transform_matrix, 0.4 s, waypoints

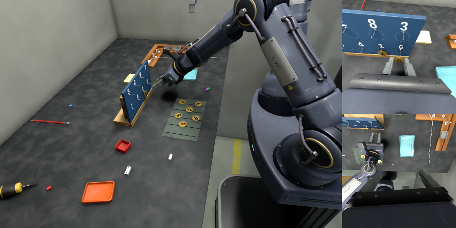R 406 -322 345, 0 0 -100, 0 -100 0, 110. L 545 -197 70, 75 -10 -65, -14 -99 -1, 29. Camera 355 554 577, 14 -74 -66, -99 -14 -5
right matrix: 1.000 -0.001 -0.002 0.406 -0.001 -1.000 0.002 -0.322 -0.002 -0.002 -1.000 0.345; gripper: 0.110
left matrix: 0.646 -0.140 0.751 0.545 -0.100 -0.990 -0.099 -0.197 0.757 -0.011 -0.653 0.070; gripper: 0.029

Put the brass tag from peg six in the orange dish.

right matrix: 1.000 -0.001 -0.001 0.406 -0.001 -1.000 0.000 -0.322 -0.001 0.000 -1.000 0.345
left matrix: 0.738 -0.285 0.611 0.525 -0.281 -0.954 -0.105 -0.122 0.613 -0.094 -0.784 0.101; gripper: 0.000
